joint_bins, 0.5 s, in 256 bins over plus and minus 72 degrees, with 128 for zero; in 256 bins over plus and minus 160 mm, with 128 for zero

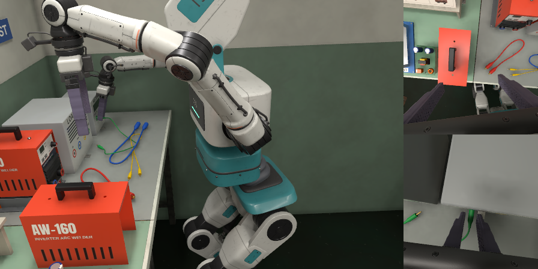R joints 112 80 -108 91 -93 79 25, 491 -521 860, 28 -6 -96, -23 -97 0, 26. L joints 147 16 -130 59 -36 105 -149, 478 175 1146, 0 0 -100, 0 -100 0, 128. Torso joints 239. Base. Camera 373 995 1484, -21 -86 -46, -97 25 -4

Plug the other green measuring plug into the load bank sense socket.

135 127 137 148 123 146 162 52 128 128 128 128 128 128 128 255 128 128 128 128
